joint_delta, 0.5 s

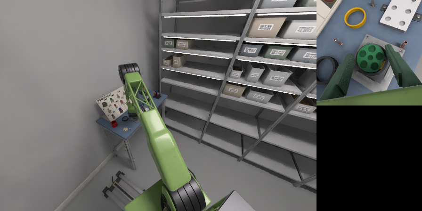R joints 6 61 109 -157 35 -6, 965 -145 61, 64 -29 -71, -41 -91 0, 62. Torso joints 865. Base. Camera 13 148 939, 66 -43 -61, -54 -84 0

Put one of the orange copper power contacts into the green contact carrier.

R526481498534485478463 B500500500
